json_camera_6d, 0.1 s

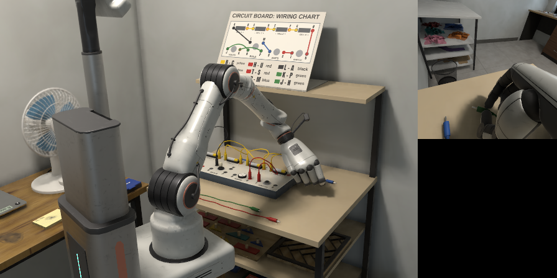R 405 165 1671, 47 80 38, 19 33 -93, 0, tips 24 51 154, 26 78 156, 9 62 94, -14 58 84, -30 58 75. Camera 1519, -5 -94 -34
{"arm": {"position": [0.405, 0.165, 1.671], "rotation": [0.864, -0.503, -0.004, 0.187, 0.328, -0.926], "gripper": 0.000, "thumb": [0.024, 0.051, 0.154], "index": [0.026, 0.078, 0.156], "middle": [0.009, 0.062, 0.094], "ring": [-0.014, 0.058, 0.084], "little": [-0.030, 0.058, 0.075]}}

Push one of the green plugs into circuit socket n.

{"arm": {"position": [0.405, 0.165, 1.671], "rotation": [0.864, -0.504, -0.005, 0.186, 0.328, -0.926], "gripper": 0.000, "thumb": [0.025, 0.054, 0.153], "index": [0.027, 0.075, 0.154], "middle": [0.009, 0.063, 0.093], "ring": [-0.015, 0.060, 0.082], "little": [-0.030, 0.058, 0.075]}}
